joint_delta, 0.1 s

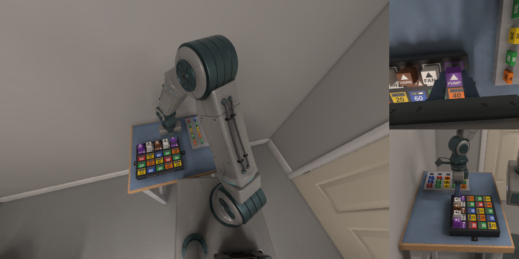R joints -32 28 6 121 -6 31 31, 402 254 72, 0 0 -100, 19 -98 0, 27. Torso joints 508. Camera -4 147 710, 59 -3 -81, -5 -100 0

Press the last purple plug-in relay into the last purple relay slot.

R501500500501500499499473
